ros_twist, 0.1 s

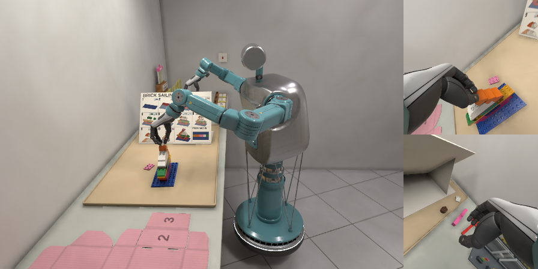R 428 -352 197, 0 1 -100, 99 -14 0, 40, tips 15 19 124, 21 74 125, 4 74 125. L 643 261 168, 0 0 -100, -98 19 0, 4, tips 16 -37 123, 21 -55 125, 4 -57 125. Base. Camera 618 1266 617, -13 -91 -40, -98 17 -5

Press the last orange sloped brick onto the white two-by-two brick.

right_twist: {linear: {x: 0.000, y: 0.000, z: 0.000}, angular: {x: 0.00, y: 0.00, z: 0.00}}
right_gripper: {position: 0.040}
right_thumb: {thumb_x: 0.000, thumb_y: 0.000, thumb_z: 0.000}
right_index: {index_x: 0.000, index_y: 0.000, index_z: 0.000}
right_middle: {middle_x: 0.000, middle_y: 0.000, middle_z: 0.000}
left_twist: {linear: {x: 0.000, y: 0.000, z: -0.015}, angular: {x: 0.00, y: 0.00, z: 0.00}}
left_gripper: {position: 0.000}
left_thumb: {thumb_x: 0.003, thumb_y: -0.056, thumb_z: -0.016}
left_index: {index_x: -0.005, index_y: 0.037, index_z: -0.012}
left_middle: {middle_x: 0.005, middle_y: 0.024, middle_z: -0.008}
cmd_vel: {linear: {x: 0.000, y: 0.000}, angular: {z: 0.00}}
